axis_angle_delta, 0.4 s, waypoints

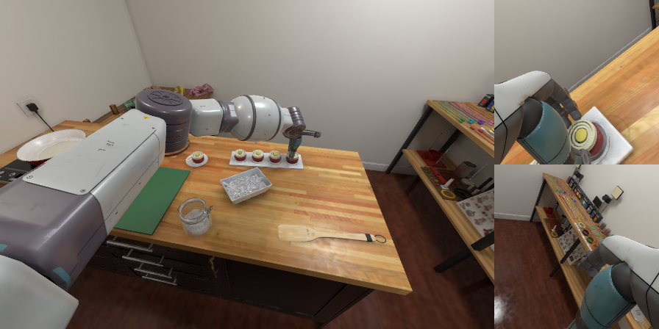R 422 -585 1307, 0 0 -100, 69 -72 0, 119, tips 21 -14 152, 30 130 154, 6 130 155. L 910 -51 960, -1 0 -100, -99 10 1, 48, tips 21 -23 153, 30 -93 155, 6 -89 155. Base. Head 12 41. Camera 149 17 1525, 74 15 -66, 20 -98 0

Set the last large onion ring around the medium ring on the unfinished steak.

right position: 0.0 0.0 0.0; rotation: 0.57 -0.70 0.43 0.6; thumb: 0.0 0.0 0.0
left position: 0.0 0.0 -0.1; gripper: 4.9; thumb: 0.0 0.1 0.1; index: 0.0 -0.1 0.0; middle: 0.0 -0.1 0.0
base: 0.0 0.0 0.0
